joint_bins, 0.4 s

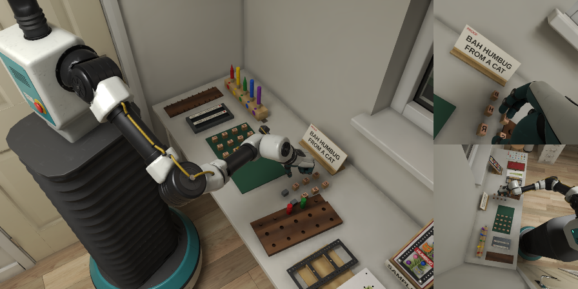R joints -13 55 89 34 -44 36, 391 -570 873, 0 1 -100, 90 -43 0, 35, tips 15 22 124, 24 71 125, 6 72 126, -10 40 66, -21 39 60. Torso joints 439. Base. Camera -318 -895 1850, 48 47 -74, 64 -76 -7

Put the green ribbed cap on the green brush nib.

120 132 95 143 156 118 93 128 128 128 128 128 128 128 128 128 128 128 128 128 128 128 128 128 128 128
